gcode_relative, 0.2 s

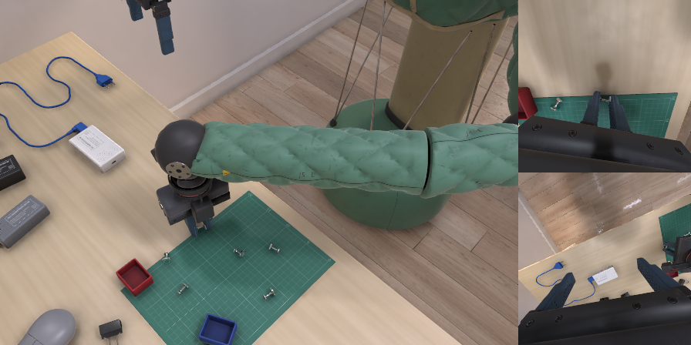R 836 7 257, 0 0 -100, 0 100 0, 110. L 911 259 14, 0 1 -100, -100 9 0, 17. Camera 1084 702 744, -35 -52 -78, -82 57 0

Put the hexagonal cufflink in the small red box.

T2 G91 G1 X-0.1 Y-0.4 Z4.6 A0.0 B0.0 C0.0 S10.2
